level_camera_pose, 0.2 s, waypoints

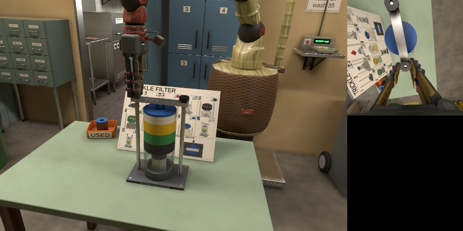R -113 245 767, 0 100 0, -34 0 -94, 28. Camera 572, 1 40 92, 100 -4 0
R472561442500600500466500406028

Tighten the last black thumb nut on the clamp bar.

R472561442500600501427501432020
